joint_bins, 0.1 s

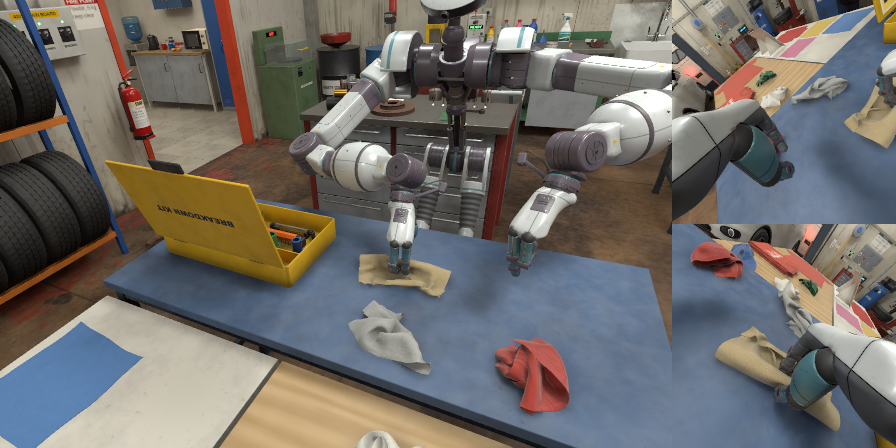R joints 84 27 -71 104 30 -83 64, 740 38 22, 0 1 -100, 100 9 0, 12, tips 21 37 154, 30 70 155, 5 69 155. L joints 115 62 -96 101 72 -50 28, 792 315 136, 0 0 -100, -95 31 0, 9, tips 21 -38 153, 23 -79 155, 9 -55 93. Torso joints 457. Base. Camera 1564 294 668, -76 -41 -51, -44 89 -7

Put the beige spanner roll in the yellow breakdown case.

128 128 128 128 128 128 128 0 128 128 128 128 128 128 128 127 128 128 128 128 128 128 128 128 19 128 128 128 128 128 128 128 128 128 128 128 128 128
